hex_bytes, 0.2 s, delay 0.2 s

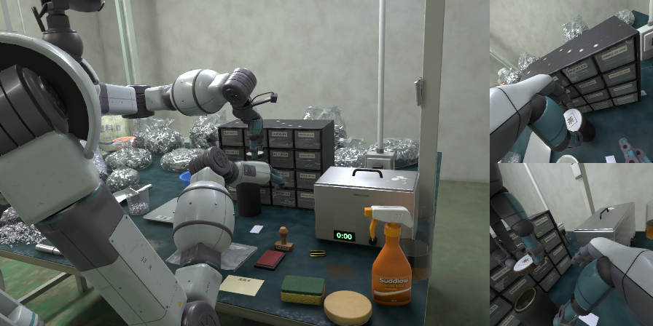R 6 402 1209, 2 61 79, 100 0 -3, 113, tips 22 -8 153, 30 125 154, 6 125 154. L 12 318 1291, -1 100 0, -13 0 -99, 52, tips 22 -23 153, 30 -95 155, 6 -96 154. Camera 1293, -2 27 96, 100 7 0

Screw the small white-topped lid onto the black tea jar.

83F7B18938008008000CA8008008008008008008008008007777938027FC8097A7B02800800800800800800800800800
